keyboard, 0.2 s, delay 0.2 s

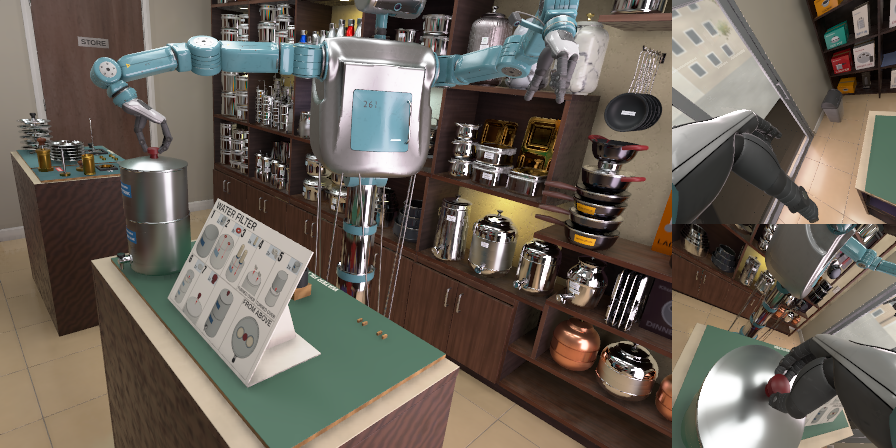R -505 255 1250, -1 100 1, 99 1 14, 25, tips 12 27 124, 23 66 125, 5 68 125. L 430 24 932, -18 98 -5, -10 3 99, 72, tips 15 13 123, 15 -106 124, 6 -44 75. Base. Camera 632, 2 34 94, 100 -7 0

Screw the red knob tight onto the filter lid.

R> e26 x19 thumb 1 -2 1 index 0 2 1
